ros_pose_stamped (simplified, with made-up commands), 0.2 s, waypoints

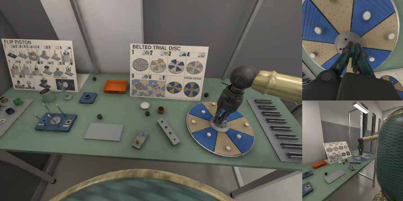R 600 -179 59, -9 2 -100, 32 95 0, 8. Base. Head 17 47. Camera 127 23 602, 66 20 -73, 29 -96 0
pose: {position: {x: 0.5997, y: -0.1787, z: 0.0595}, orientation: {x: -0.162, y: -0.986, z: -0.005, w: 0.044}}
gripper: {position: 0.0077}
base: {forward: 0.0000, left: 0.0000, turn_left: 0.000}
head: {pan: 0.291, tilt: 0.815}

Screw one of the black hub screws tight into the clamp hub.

pose: {position: {x: 0.6051, y: -0.1723, z: 0.0592}, orientation: {x: -0.380, y: -0.924, z: -0.015, w: 0.042}}
gripper: {position: 0.0001}
head: {pan: 0.289, tilt: 0.815}
